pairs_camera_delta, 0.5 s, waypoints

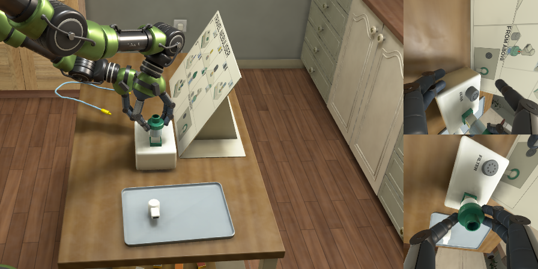R -128 -33 1441, 10 85 52, 83 -36 43, 37, tips 0 -28 145, 12 27 146, -12 26 146. L -153 -79 1579, 60 68 41, 80 -49 -36, 90, tips 0 54 146, 12 -54 146, -12 -53 146. Base. Camera 980, 6 -80 -59

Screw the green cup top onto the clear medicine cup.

R: position x=-3 y=+0 z=+2 rotation rx=-3.9 ry=+53.8 rz=+40.8 grip=-15 thumb thumb_x=+0 thumb_y=+19 thumb_z=-6 index index_x=+0 index_y=-16 index_z=-4 middle middle_x=+0 middle_y=-13 middle_z=-3 | L: position x=+0 y=+0 z=+0 grip=-1 thumb thumb_x=+0 thumb_y=+0 thumb_z=-1 index index_x=+0 index_y=+0 index_z=+0 middle middle_x=+0 middle_y=+0 middle_z=+0 | base forward=+0 left=+0 turn_left=+0.0
